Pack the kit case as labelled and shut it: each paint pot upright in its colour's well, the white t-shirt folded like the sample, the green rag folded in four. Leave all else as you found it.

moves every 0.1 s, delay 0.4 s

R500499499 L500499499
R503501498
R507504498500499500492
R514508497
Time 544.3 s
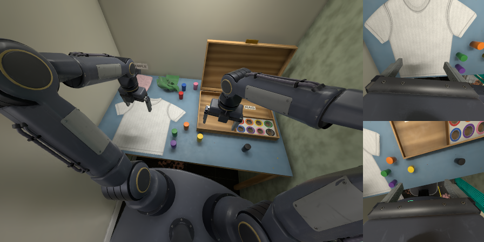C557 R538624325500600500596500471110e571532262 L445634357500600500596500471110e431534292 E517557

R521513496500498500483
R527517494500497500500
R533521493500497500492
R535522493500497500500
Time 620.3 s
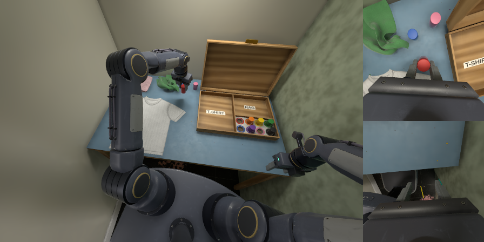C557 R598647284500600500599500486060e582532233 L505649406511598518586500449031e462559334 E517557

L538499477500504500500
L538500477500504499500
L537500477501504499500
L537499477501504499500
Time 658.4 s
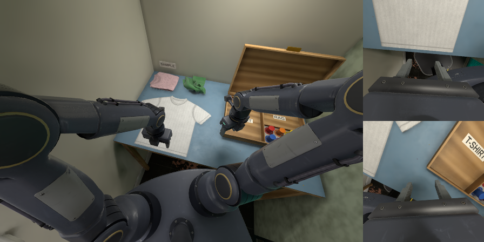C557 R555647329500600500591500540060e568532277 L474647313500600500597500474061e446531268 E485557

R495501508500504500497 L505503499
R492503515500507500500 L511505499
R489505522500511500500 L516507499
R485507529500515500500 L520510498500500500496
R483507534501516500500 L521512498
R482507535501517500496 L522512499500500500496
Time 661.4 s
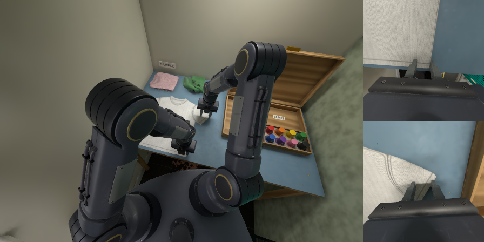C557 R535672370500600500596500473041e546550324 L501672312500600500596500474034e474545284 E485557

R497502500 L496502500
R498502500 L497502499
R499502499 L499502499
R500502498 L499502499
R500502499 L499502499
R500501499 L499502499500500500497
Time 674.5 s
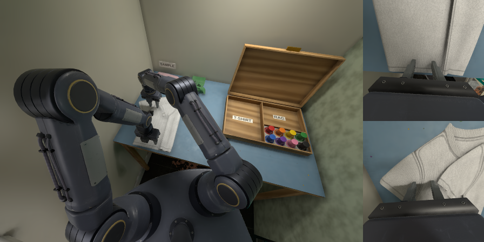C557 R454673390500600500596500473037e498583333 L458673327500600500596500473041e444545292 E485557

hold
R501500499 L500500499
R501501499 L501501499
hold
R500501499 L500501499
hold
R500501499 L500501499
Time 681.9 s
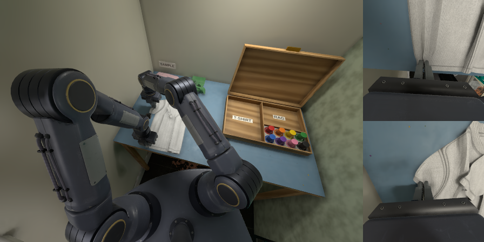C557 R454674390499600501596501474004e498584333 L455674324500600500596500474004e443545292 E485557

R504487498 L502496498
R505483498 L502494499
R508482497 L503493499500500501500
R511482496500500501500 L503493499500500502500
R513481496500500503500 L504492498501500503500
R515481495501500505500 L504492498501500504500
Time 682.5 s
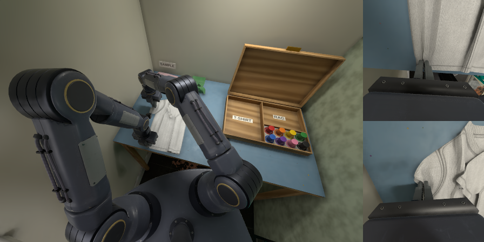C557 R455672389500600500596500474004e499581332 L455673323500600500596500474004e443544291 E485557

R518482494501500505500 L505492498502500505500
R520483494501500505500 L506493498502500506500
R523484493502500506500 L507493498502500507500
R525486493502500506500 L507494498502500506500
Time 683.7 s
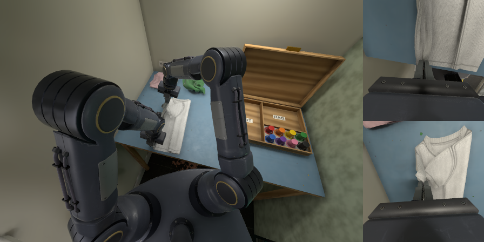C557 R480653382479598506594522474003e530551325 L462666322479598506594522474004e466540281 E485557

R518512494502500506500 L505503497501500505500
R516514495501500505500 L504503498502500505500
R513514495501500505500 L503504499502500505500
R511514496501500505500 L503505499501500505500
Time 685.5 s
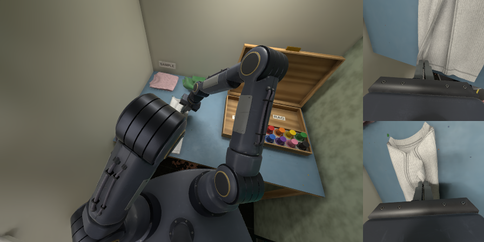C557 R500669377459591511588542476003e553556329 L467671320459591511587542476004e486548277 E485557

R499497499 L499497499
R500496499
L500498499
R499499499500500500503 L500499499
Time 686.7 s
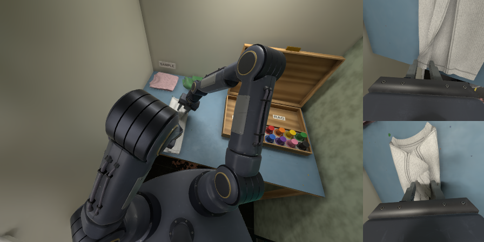C557 R498668377465593510590537475047e545554328 L466670321465593509590536475043e479545280 E485557

R515501495497500490500 L512501496498500490500
R517500494498500493500 L514500495498500493500
R519499494499500495500 L515500495498500495500
R520498493499500495500 L515499495499500496500
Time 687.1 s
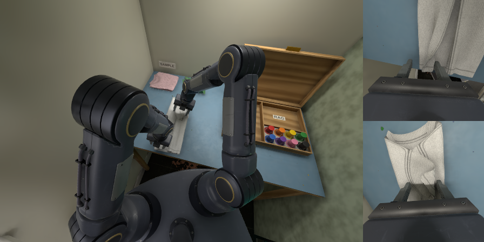C557 R498670376481598505595519474068e533554327 L468671321482598505595519474059e466543285 E485557

R520498493499500495500 L515499495499500495500
R520498494499500496500 L515498495499500495500
R519498494499500496500 L515498495499500495500
R519496495499500495500 L515497496499500496500
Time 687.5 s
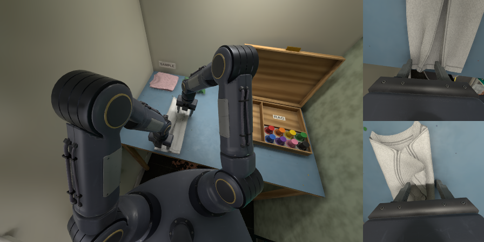C557 R504670374490600503596510474068e532553326 L472671320491600502596510473059e463543286 E485557

R515492497 L513494497499500497500
R513487498499500499495 L512491498
R512484499 L512489499
R510484500500500500492 L511488500
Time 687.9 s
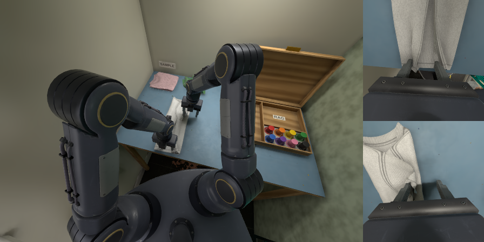C557 R513670371497600501596503473068e533551324 L479671318497600501596503473059e461543287 E485557

R508485500 L509488500
R507487500 L507490500
R505490500 L505493500
R502494500 L503496500
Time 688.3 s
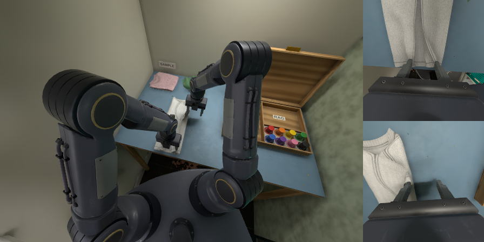C557 R519664371500600500596500474067e537547321 L485667318500600500596500473059e461541284 E485557

R501497500
L500499499
hold
R499499498
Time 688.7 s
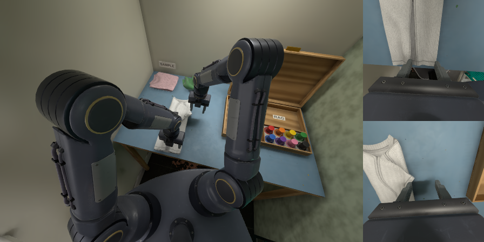C557 R522660371499600500596500474060e539545319 L488663318500600500596500473059e461540283 E485557

hold
hold
hold
hold
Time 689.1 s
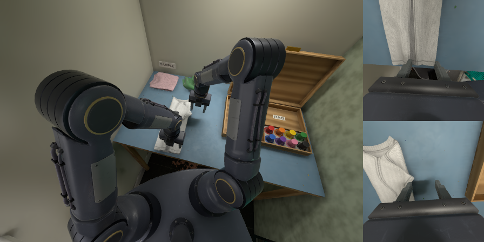C557 R523659371500600500596500474060e540545319 L488663318500600500596500473059e461540283 E485557

R499499499
R498499499
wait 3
R500500499500498500500
R499500499501496500500
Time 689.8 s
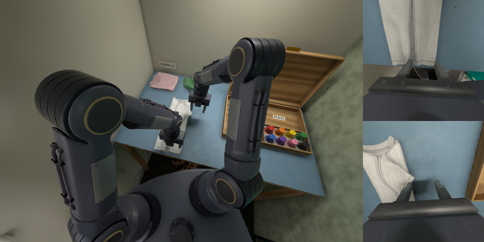C557 R522659371500600500596500474060e539545319 L488663318500600500596500473059e461540283 E485557

R498500500501493500500
R498500499501490500500
R498501499502486501500
R497501500502484501500
R497501500502484501500
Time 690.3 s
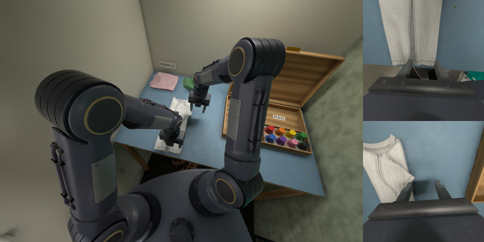C557 R522660371500600500598501479060e540545319 L488663318500600500596500473059e461540283 E485557

R497501500502484501500
R497500500502484501500
R497500500502484501500
R497501499502484501500
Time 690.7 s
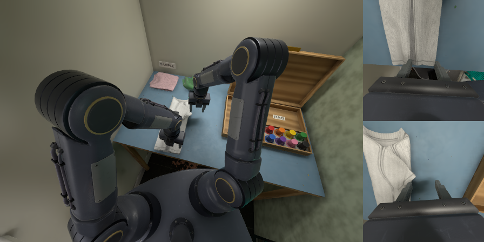C557 R521660372498600503600502502060e542545319 L488663318500600500596500473059e461540283 E485557

R497501499502485501500
R496501499502485501500
R496501500502484501500
R497501500501484501500
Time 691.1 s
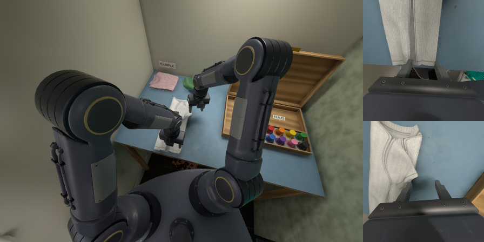C557 R520661372496600505597503526060e545546320 L488663318500600500596500473059e461540283 E485557

R497501499501484501500
R497501499502484501500
R497500499502484501500
R496500500502484501500
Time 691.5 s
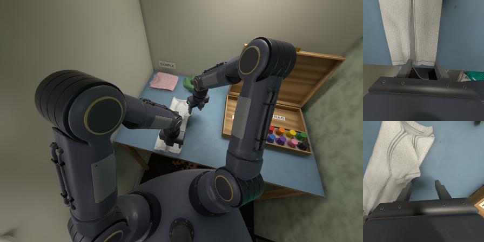C557 R518662372493600506589504545060e547546320 L488663318500600500596500473059e461540283 E485557

R497501500502485501500
R497501499502485501500
R497501499502484501500
R496501499502484501500
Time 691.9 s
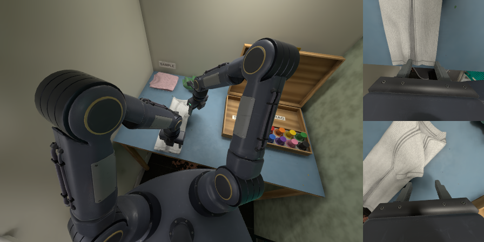C557 R517662372490599506576504565060e550548321 L488663318500600500596500473059e461540283 E485557

R496501499502484501500
R497501499502484501500
R497501499502484501500
R497501499502485501500
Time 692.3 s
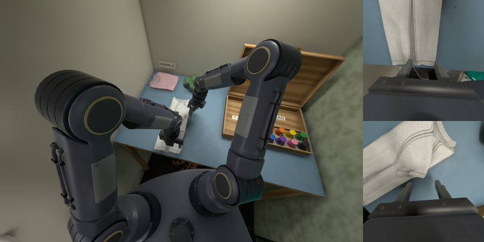C557 R516663372487599506556502583060e553549322 L488663318500600500596500473059e461540283 E485557

R498500499501488500500
R498500499501492500500
R498500499501495500500
hold
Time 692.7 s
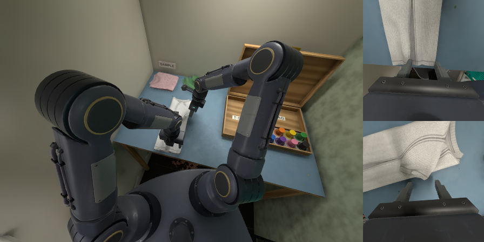C557 R515664372484599505535501594060e556551324 L488663318500600500596500473059e461540283 E485557

hold
hold
R499500499
R498502500
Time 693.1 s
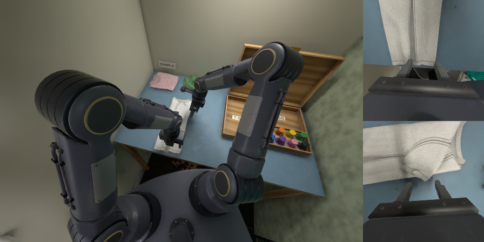C557 R514664372484599505526500596060e557552324 L488663318500600500596500473059e461540283 E485557

R497504501
R496506502
R495508502
R495509502
R495509502
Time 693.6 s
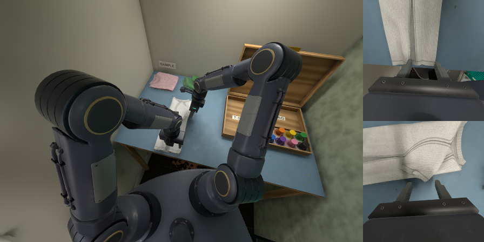C557 R514666373484599505527500596060e556553325 L488663318500600500596500473059e461540283 E485557

R496508502500500501500
R497505501
R498502501
hold
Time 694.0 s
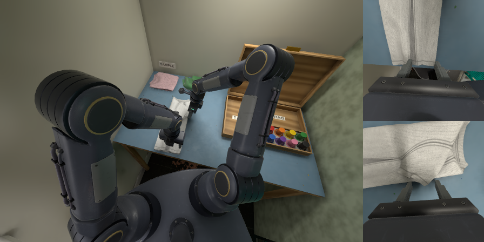C557 R512670374484599505527500596060e554555328 L488663318500600500596500473059e461540283 E485557

R499500499
R500500499500500500492
hold
hold
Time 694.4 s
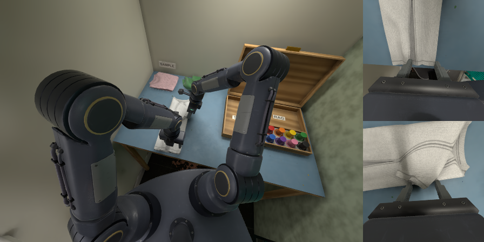C557 R511671375483598505527500596060e554557329 L488663318500600500596500473059e461540283 E485557

hold
hold
R499499499500500499497
hold
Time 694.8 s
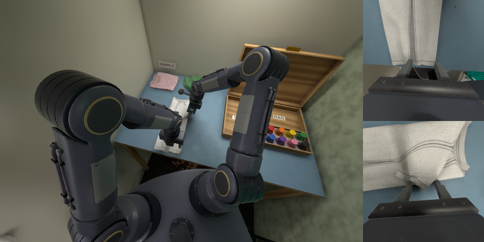C557 R511671375483598504527500596060e554557329 L488663318500600500596500473059e461540283 E485557

hold
R500499499
R500499499500500500492
hold
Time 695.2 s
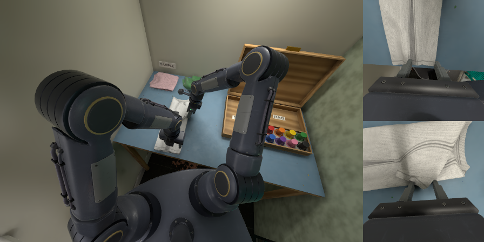C557 R511671375483599504527500596049e554557329 L488663318500600500596500473059e461540283 E485557

R500499499501500500497
hold
R499499499500500500500
hold
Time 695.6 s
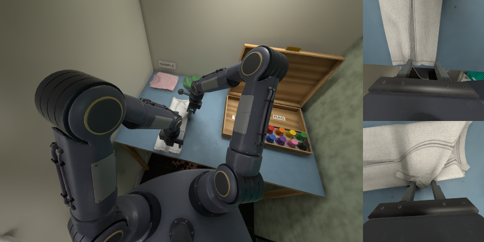C557 R511671375484599504527500596041e554557329 L488663318500600500596500473059e461540283 E485557

R500499499500500500492
R500499499
R500499499500500500497
hold
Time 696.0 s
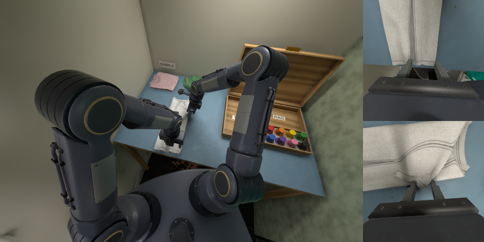C557 R511671375483599505527500596038e554557329 L488663318500600500596500473059e461540283 E485557

hold
hold
R499499499500500500492
hold
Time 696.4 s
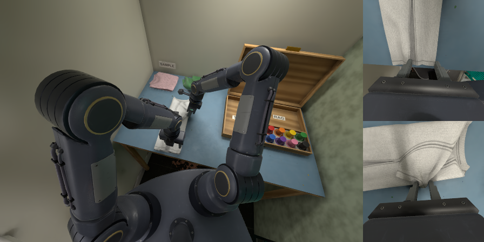C557 R511671375483599504527500596028e554557329 L488663318500600500596500473059e461540283 E485557

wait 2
R500499499500500500492
hold
R500499499501500500497
hold
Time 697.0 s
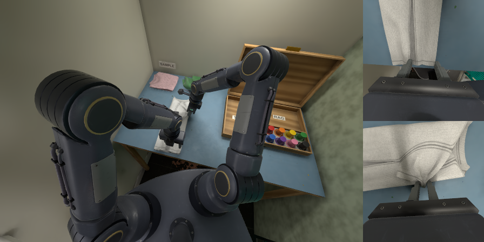C557 R511671375483598504527500596020e554557329 L488663318500600500596500473059e461540283 E485557

hold
hold
R499500499500500500497
hold
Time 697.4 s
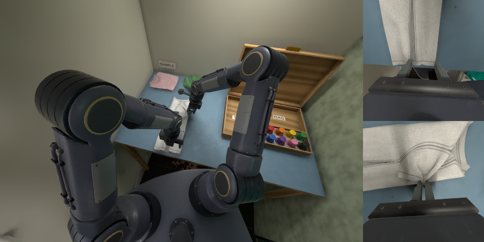C557 R511671375483598505527500596007e554557329 L488663318500600500596500473059e461540283 E485557

hold
hold
R500499499500500500497
hold
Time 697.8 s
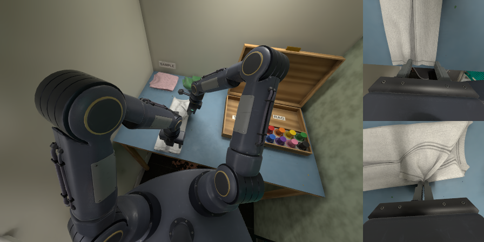C557 R511672375483598505527500596004e554557329 L488663318500600500596500473059e461540283 E485557

hold
hold
hold
hold
R498492499 L499499499
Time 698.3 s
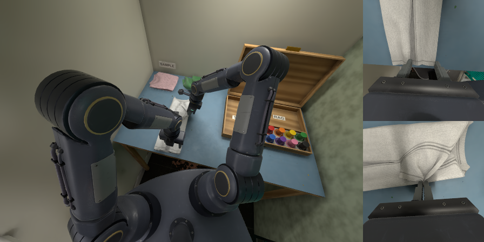C557 R511671375483598505527500596004e554557329 L488663318500600500596500473059e461540283 E485557

R497486500 L497498499
R495481500 L494495499
R493479501 L492493500500500500497
R490478502 L490492500
R488477503 L489492499
R486477503500500501500 L488492499
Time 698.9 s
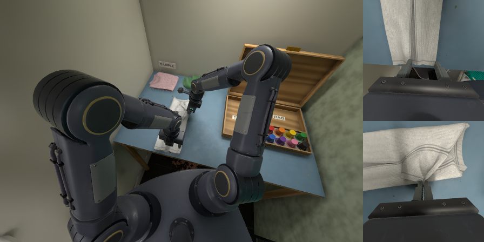C557 R510668375483598505527500596004e554555328 L488663318500600500596500473059e461540282 E485557

R484477503 L488492500500500500497
R480476504501500502500 L488492500
R477477506501500503500 L488492500
R474479506501500504500 L487493500
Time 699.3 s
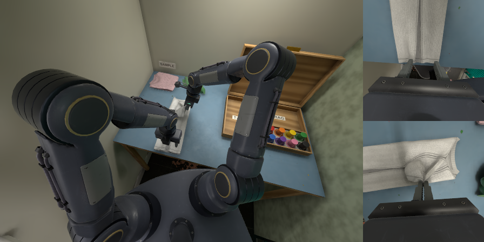C557 R506659376483598505527500596004e553552325 L484659318500600500596500473056e457538281 E485557

R472481507 L487494501501500500495
R470484508501500503500 L487496501
R468486509501500504500 L487496501500500500500
R466490509501500504500 L487497501
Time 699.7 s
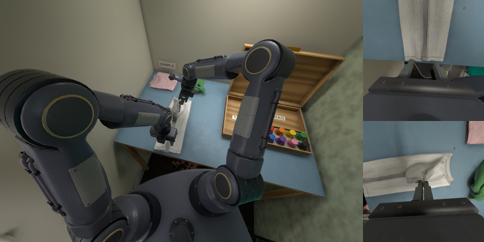C557 R496648379479598506527500596004e551550323 L478656319500600500596500473053e451536278 E485557

R464493509501500503500 L487497502500500500495
R464498508501500503500 L486498502
R465501509501500504500 L486499501
R465505509501500504500 L486500501
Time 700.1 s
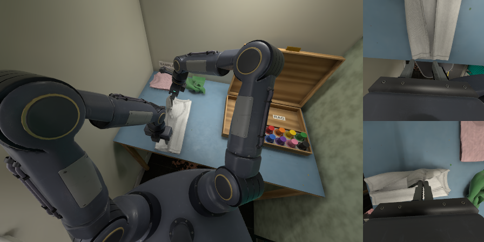C557 R482642383474596507527500596004e545552326 L473654320500600500596500473048e447535277 E485557

R467508509502500503500 L487500502500500500496
R469512508502500503500 L487500502
R472515507501500504500 L487500502
R474518506501500504500 L487500502
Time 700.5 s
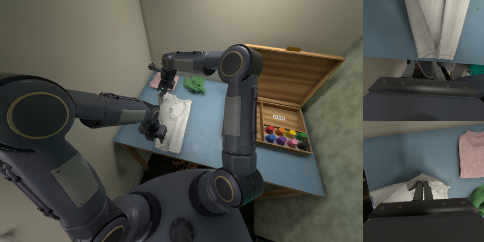C557 R469642387470595508527501596004e538556330 L467654321500600500596500473043e445535276 E485557

R477518506501500503500 L487500502500500501495
R480519505501500503500 L487499502
R483521504501500503500 L487499502
R487521503501500503500 L488500502
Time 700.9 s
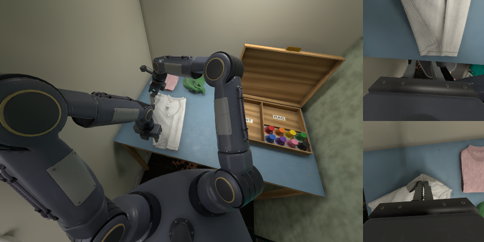C557 R456648390466593509527500596004e530563334 L462654322500600500596500473039e441535277 E485557

R489521503501500503500 L490500501
R491519502501500502500 L493500501
R493519501 L496499500
R495517501501500501500 L498499500
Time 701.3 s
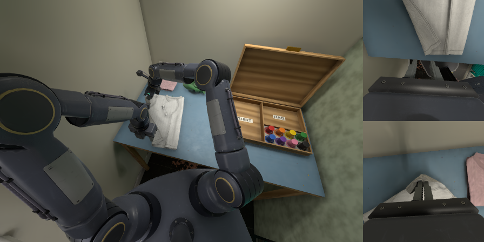C557 R447659393461592510526500596004e523573339 L456654323500600500596500473034e438535277 E485557

R497514500
R499508499
hold
hold
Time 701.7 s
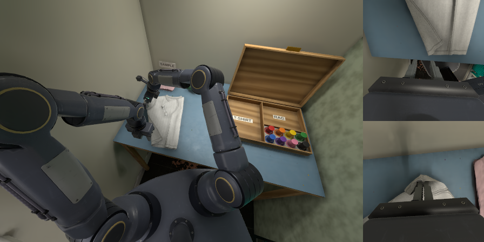C557 R444666394460591511526500596004e520577340 L453654324500600500596500473034e437535277 E485557

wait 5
L501500499500498500500
L502501500500496500500
L503502500500493500500
L503502501501490500503
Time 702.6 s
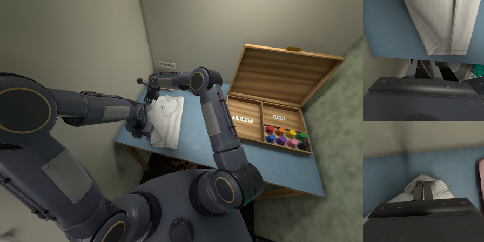C557 R443669394459591511526500596004e520580341 L453654324500600500596500473034e437535277 E485557

R501499499 L504503502501486500500
L505504502500484500505
L506504502500484500500
L505504501500484500500
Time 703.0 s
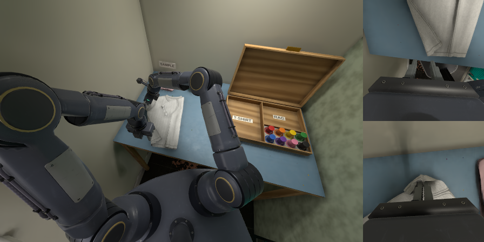C557 R443669394459591511526500596004e520580341 L454655324500600500599500483034e439535277 E485557

L505504501500484500500
L505504502500484500504
L505504502500484500500
L505504502500484500500
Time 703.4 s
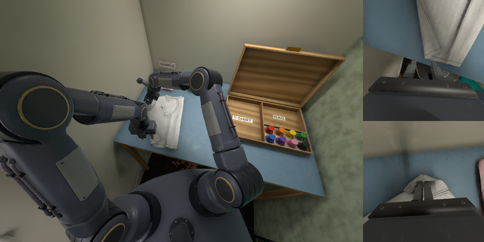C557 R444669394459591511526500596004e520580341 L456657325500600500600500507039e443536279 E485557

L505503502501484499500
L505504502501484500504
L505504502500484500500
L506504502500484500500
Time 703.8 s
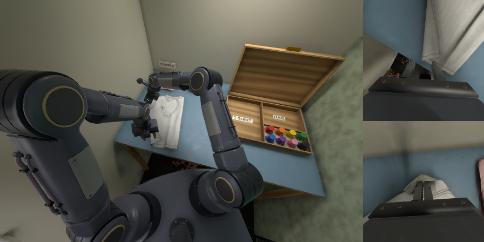C557 R444669394459591511526500596004e520580341 L458659327500600500595500531043e447537281 E485557

L505504502500484500500
L505504502500484500505
L505504502500484500500
L505504502500484500500
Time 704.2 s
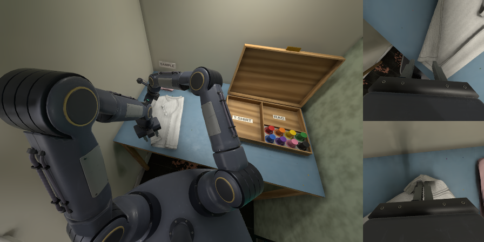C557 R443669394459591511526500596004e520580341 L460661328500600500587500550047e451538282 E485557

L505504502501484500500
L505504502501484500504
L505503501500484500500
L505504501500484500500
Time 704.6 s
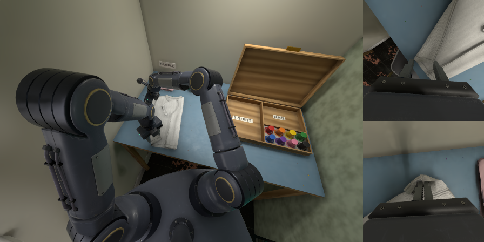C557 R444669394459591511526500596004e520580341 L463663329500600500570500571052e457540284 E485557

L505504502500484500500
L505504502500484500504
L505503501500486500500
L504503501500488500500
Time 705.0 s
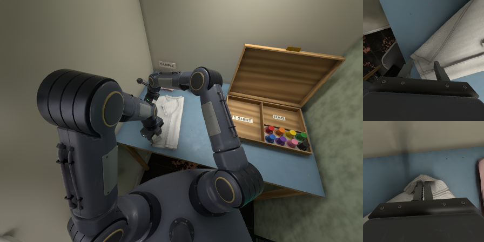C557 R443669394459591511526500596004e520580341 L464665330500600500553500585056e460541285 E485557

L503502501500491500500
L501501501500494500500
hold
L500500499
